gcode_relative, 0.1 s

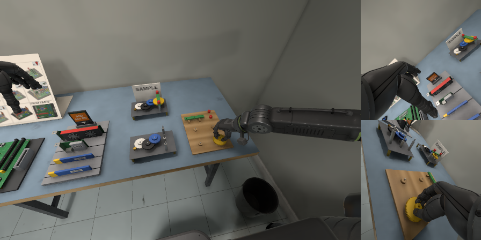R 446 -256 34, 0 0 -100, 83 56 0, 10, tips 13 28 104, 20 50 105, 6 52 105, -8 34 53, -17 33 48. L 500 305 303, 0 0 -100, -100 0 0, 81, tips 13 10 103, 18 -89 104, 3 -90 105, -11 -90 102, -24 -88 86. Base. Head -12 47. Camera 131 -17 532, 66 -14 -73, -21 -98 0

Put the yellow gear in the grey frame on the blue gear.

T1 G91 G1 X0.1 Y0.5 Z10.6 A0.0 B0.0 C0.0 S0.0
